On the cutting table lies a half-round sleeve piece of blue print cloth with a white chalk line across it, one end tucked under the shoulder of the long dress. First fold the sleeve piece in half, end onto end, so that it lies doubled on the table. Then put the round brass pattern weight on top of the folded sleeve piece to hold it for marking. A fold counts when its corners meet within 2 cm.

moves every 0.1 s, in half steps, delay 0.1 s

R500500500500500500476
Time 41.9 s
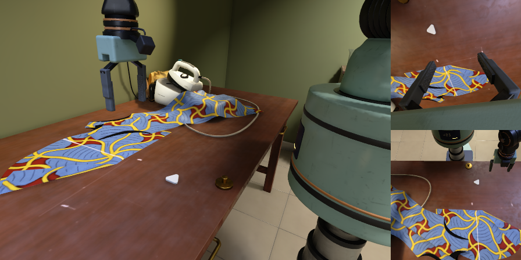C523 R464538368500600500448500415080e531412374

R501504512
R503510530
R504522559
R504532585
R504540603
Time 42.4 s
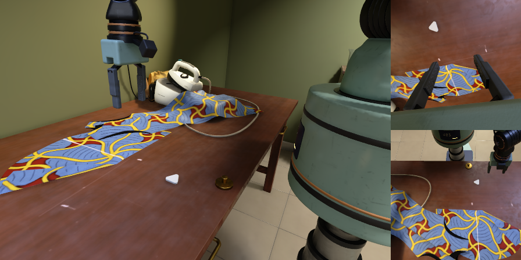C523 R464540374500600500448500415056e531413377

R505544613
R506546617
R506546617
R506546617
R506546617
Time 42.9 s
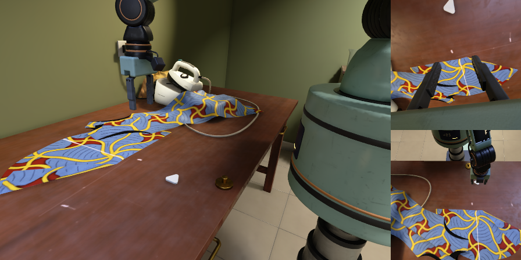C523 R465550400500600500448500415056e528419390

R506544617
R506544617
R506546617
R506546617
R505550615
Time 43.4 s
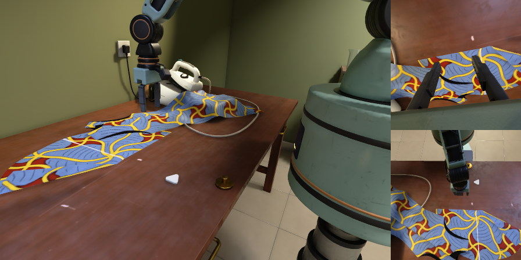C523 R466561426500600500448500415056e526428406

R505554611
R506562605
R504570599
R505576589
R504580579
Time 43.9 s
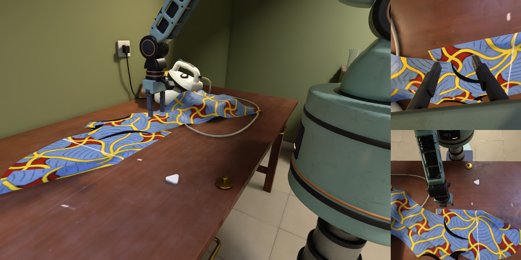C523 R467574449500600500448500415056e525442421

R504572563
R502554542
R502532524
hold
hold
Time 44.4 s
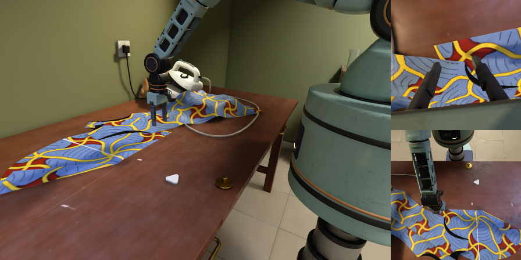C523 R467587461500600500448500415056e524457429

R500500500500498500500
hold
hold
hold
R502516500
R506540505500502500500
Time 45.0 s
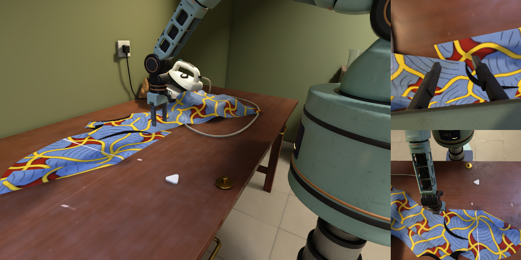C523 R467587461500600500448500414056e524458430

R507556507
R505556509
R504544504
R502528502
R502516500
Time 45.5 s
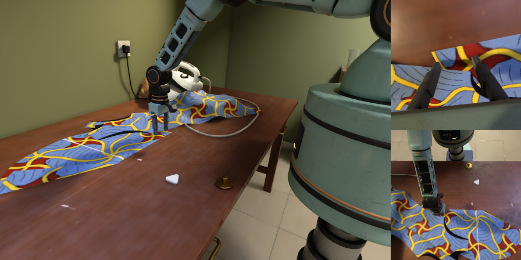C523 R468598462500600500448500415056e523466431

R502512500
R500510500
R500512500
hold
R502510498
hold
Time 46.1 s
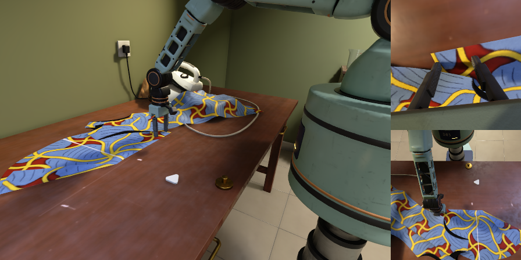C523 R468599462500600500448500415055e522468431

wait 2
R500512498500500500493
R500514498500500500490
R502516498500500500490
R502518498500500500490
R502520498
R500516500500500500490
R500518500500500500490
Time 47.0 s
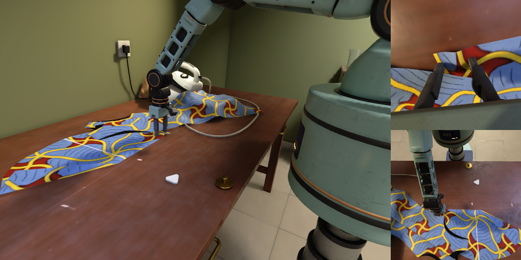C523 R468600462500600500448500415044e522469431

R500514500500500500490
R502516498500500500490
R502512498500500500490
R502514498500500500490
R500512500500500500494
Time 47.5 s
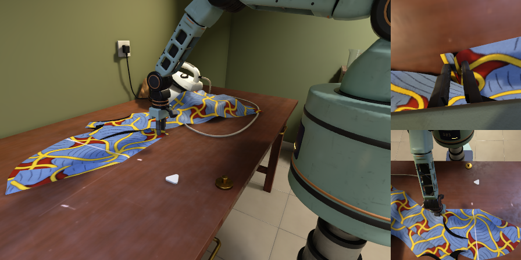C523 R468603462500600500448500415013e522471431

R502512500500500500494
R504508498
R504508496
R506508497
hold
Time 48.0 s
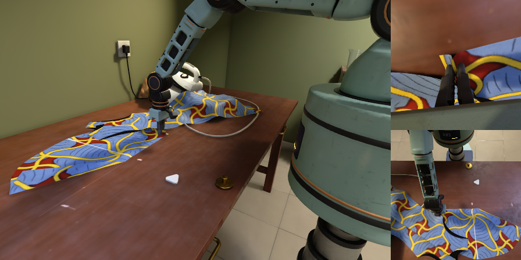C523 R468603462499600500447500415005e522471431

R506506497
hold
R504504496
R504502496
R504498496
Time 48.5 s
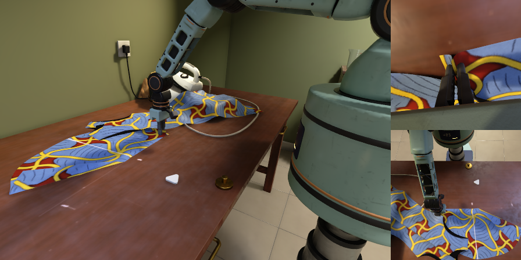C523 R469603462499600500447500415005e522471431

R506488497
R509480495
R506480497
hold
hold
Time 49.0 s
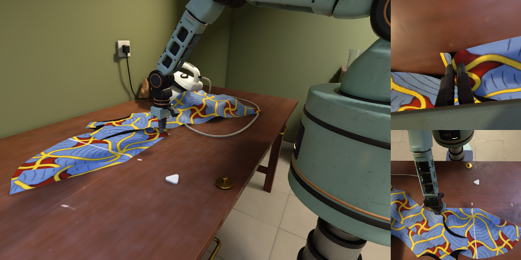C523 R470601461500600500447500415005e522467431

hold
R517498488500504500500
R537498474500508500500
R563496454500512500500
R580494444500516500500
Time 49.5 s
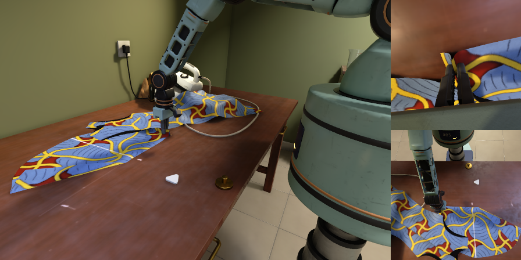C523 R474601458500600500445500416005e523465431

R593496435500518500500
R595496431500518500500
R597496431500518500500
R595494431498520500500
R595494431498520498500
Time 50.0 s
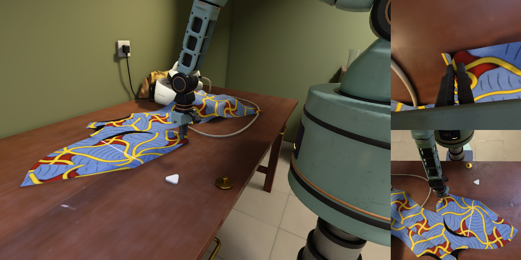C523 R494600444499600501434500425005e524452427

R597496433500518498500
R597496431500518498500
R593492433500518500500
R571468437498520502500
R542440446497520506500
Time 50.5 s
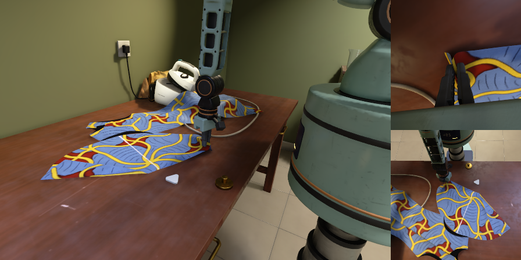C523 R515599429500600500424500435005e524445422

R498412458497518508500
R461398466497516510500
R433396471497514510500
R418400472497514512500
R409410469497514512500
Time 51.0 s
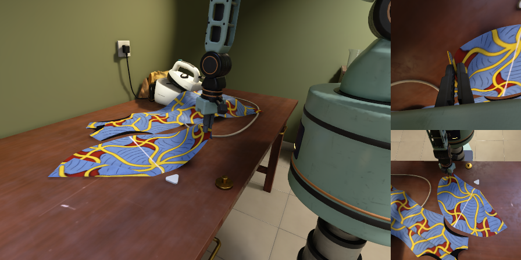C523 R510579420493600499416493446005e531428416

R401420466497516512500
R389432461497516512500
R385442460497514512500
R381454460497514512500
R377464460499514512500
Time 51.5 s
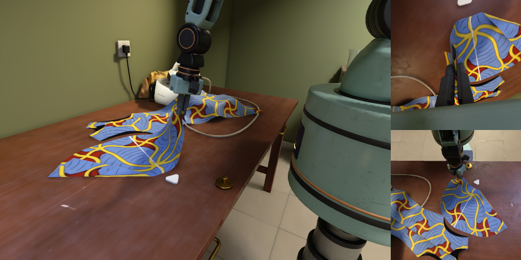C523 R487563412484599498412485456005e534417404

R376478457499514512500
R374490455499514512500
R374504457497514512500
R376518457497516512500
R378530458497514512500
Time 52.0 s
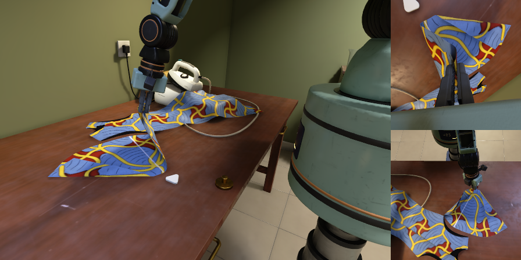C523 R459560403475597499409477466005e526421392

R381542460499514512500
R385554462499514514500
R391566465499514514500
R401576468499514514500
R410584471497514512500
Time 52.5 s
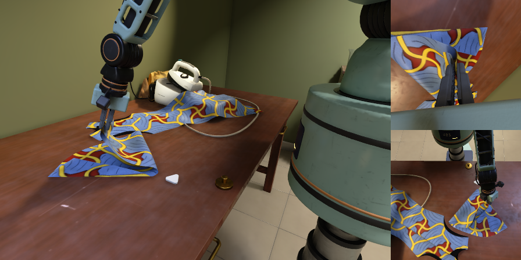C523 R433571394467594500408468477005e513438383

R424588474497514512500
R438586482499514510500
R455572487499510510500
R471552491499506508500
R486528499
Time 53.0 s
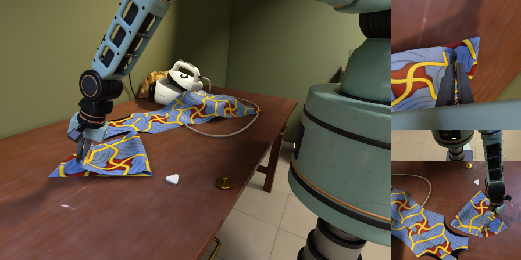C523 R418589389461592502409461486005e504461376

hold
hold
hold
hold
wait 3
R495510508500504502500
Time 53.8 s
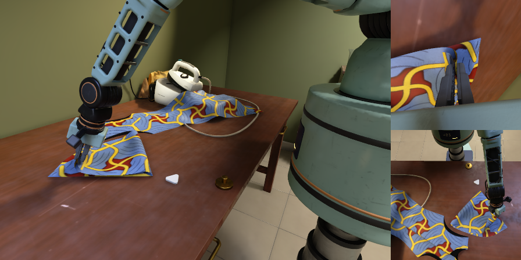C523 R417591389459591502409460487004e503465377

R488520515498508502500
R486528519498510502500
R486526519498510502520
R493518511
R497508506500502502500
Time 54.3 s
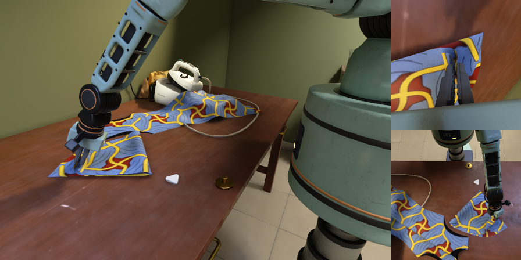C523 R415596392458591504409459493004e502470377

hold
hold
hold
R500494500
R502478496
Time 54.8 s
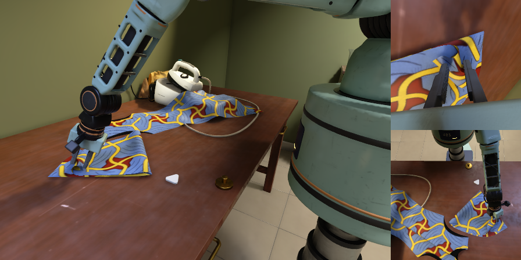C523 R415597392458591504409458493024e502471378

R503458490
R496436483
R482428478
R452454481
R427492487
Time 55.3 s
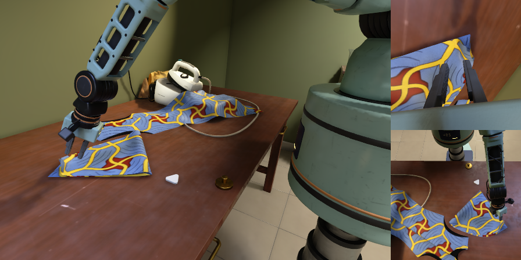C523 R413586390458590504410458493024e503464375

R418528492
R428544493
R452552495
R474554497
R490548499
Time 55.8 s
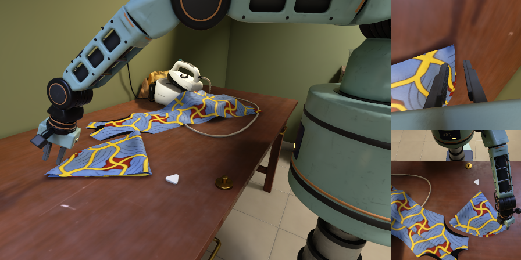C523 R398593388458591504409459493024e501483371

R496534500
R500518500
hold
hold
hold
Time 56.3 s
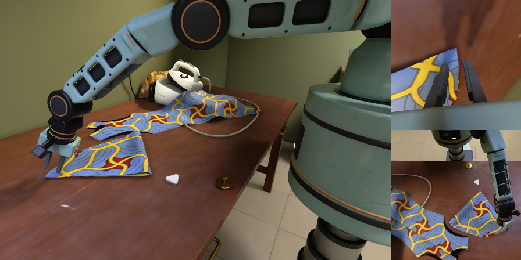C523 R398598388458591504409458493024e501492372

R500480500502496498510
R504456500504490498500
R520424498508478497500
R547410497511470495500
R581426494513466491500
R611458493513466491500
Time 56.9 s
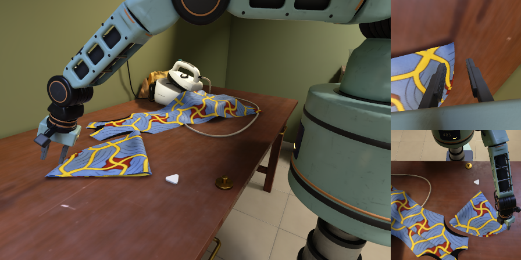C523 R401588388459591503410460481034e501478372

R632484491513466491500
R638496490511468493500
R640498490511468493500
R640500490511468491500
R638500492513468491500
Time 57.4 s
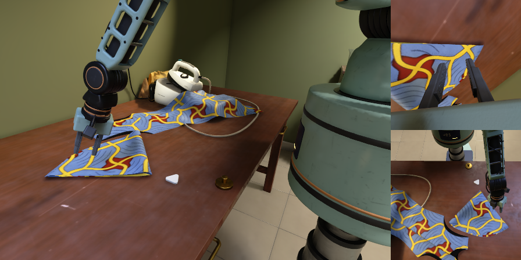C523 R428582386463593502416468456034e507451376

R637500494513470491500
R638502492511470493500
R637502494511470493500
R637500494511470493500
R638500492513470493500
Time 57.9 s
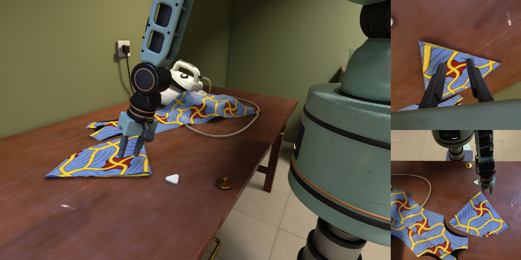C523 R458583384468595502428477435034e513438381

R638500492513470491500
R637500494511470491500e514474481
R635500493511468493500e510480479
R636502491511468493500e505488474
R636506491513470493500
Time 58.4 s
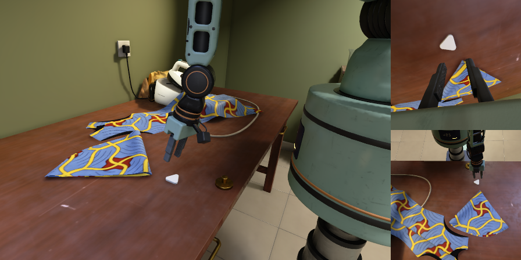C523 R488583383472596504445487418034e517431379

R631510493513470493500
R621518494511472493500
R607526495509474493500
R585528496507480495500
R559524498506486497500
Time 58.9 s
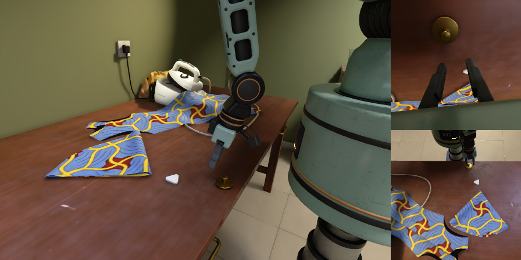C523 R516586381475597506465497407034e514434373

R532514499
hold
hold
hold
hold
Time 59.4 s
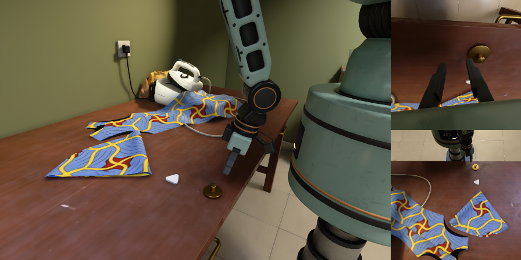C523 R524589381476597507470500404034e511440370

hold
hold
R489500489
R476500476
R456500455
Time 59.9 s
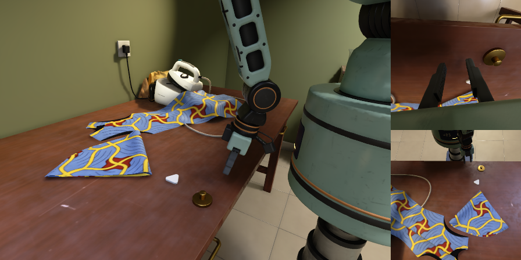C523 R523589381476597507470500405034e511440369

R443500444
R436500437
R434502437
R443506446
R456514457
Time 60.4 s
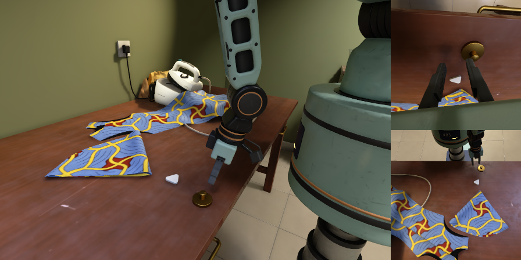C523 R511589369476597507470500405034e513437358

R472526475
R485534488
R494534497
R498528500
R500518502
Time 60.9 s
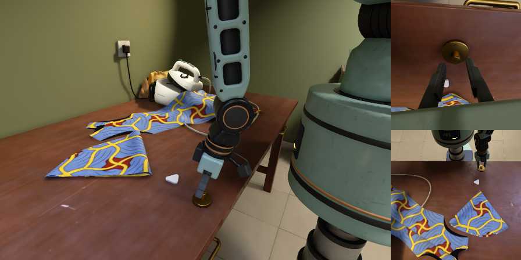C523 R505595363477597507470500405034e512442353

hold
R500502500
R500498500500500500466
hold
hold
hold
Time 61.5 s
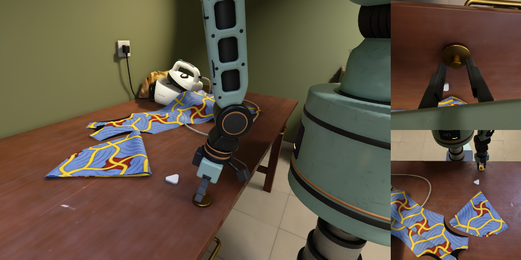C523 R505597364477597507470500405034e511445353

hold
hold
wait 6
R502476498
R498452500
R483424504
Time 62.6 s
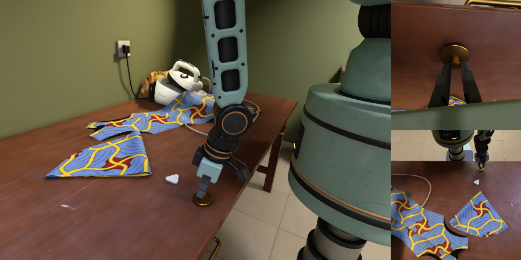C523 R505597364477597507470500405017e511444353

R463416512
R427436523
R398468534
R379492540
R373498542
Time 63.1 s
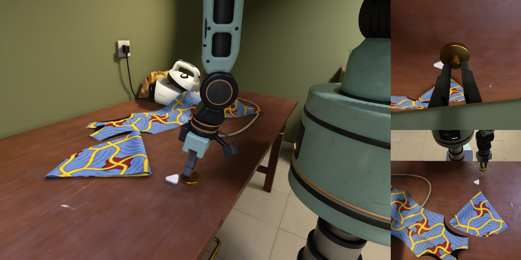C523 R494583367477597507470500405017e518430357

R373498540
R373498540
R373498542
R373498542
R373498540
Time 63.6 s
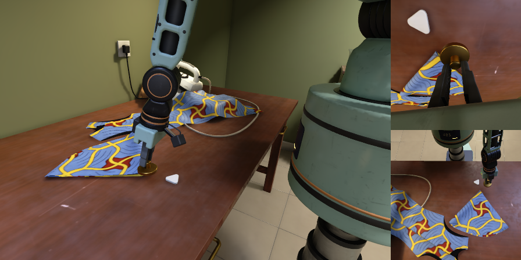C523 R466583376477597507470500405017e513436365

R373500540
R373500540
R373498540
R373498540
R375500540
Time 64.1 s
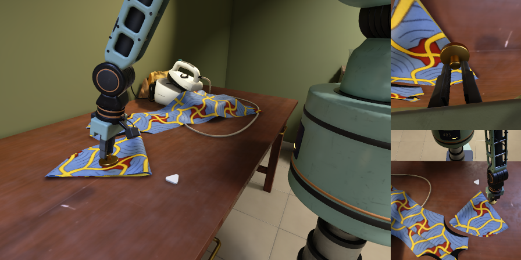C523 R437583385477597507470500405017e507449372

R382506536
R390516531
R414534519
R437552510
R462554502
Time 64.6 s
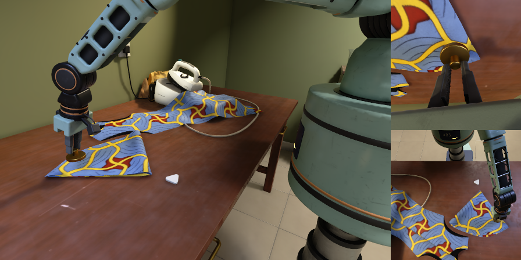C523 R412586392477597507470500405017e502472378

R474544499
R484530498
R490520499
hold
R498504500
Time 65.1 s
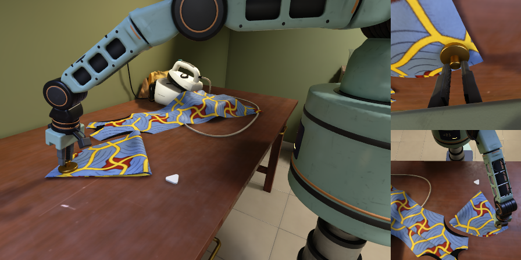C523 R406596393477597507470500405017e501490378

hold
hold
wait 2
R502500500500500500515
hold
hold
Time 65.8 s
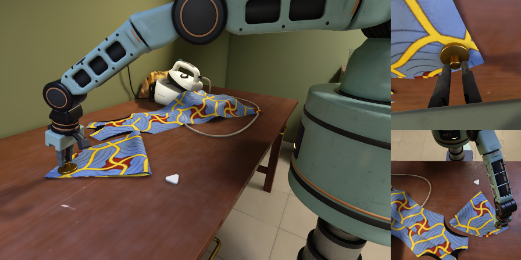C523 R406596393476597507470500405017e501491378

hold
hold
hold
R500492500
R500476500
R502452500
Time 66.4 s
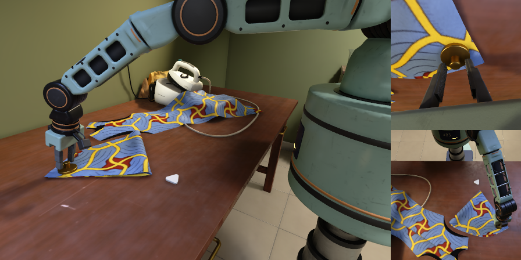C523 R406596393477597507470500405032e501491379

R506430499
R519414496
R539408494
R557410492
R565414488
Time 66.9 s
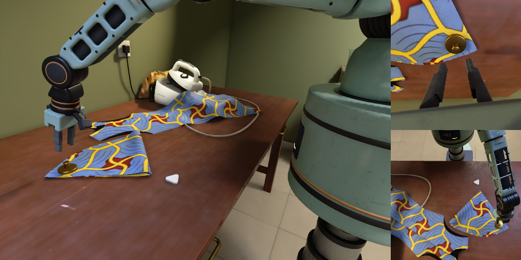C523 R410580392476597507470500405032e502472378

R561428490
R545448492
R529468495
hold
hold
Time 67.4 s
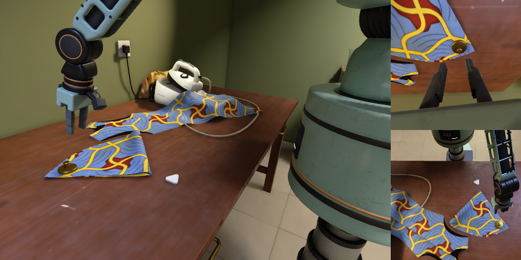C523 R420567390476597507470500405032e507450376

hold
hold
hold
hold
hold
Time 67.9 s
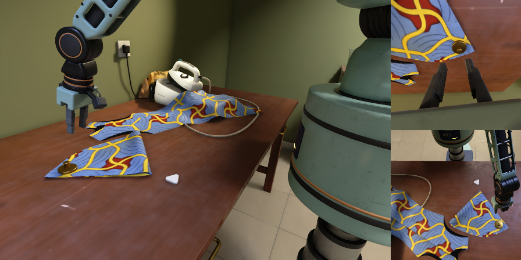C523 R420567390476597507470500405032e507449376

hold
hold
hold
hold
hold
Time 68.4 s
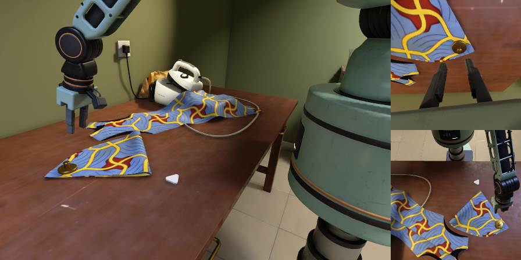C523 R420567390477597507470500405032e507449376

done
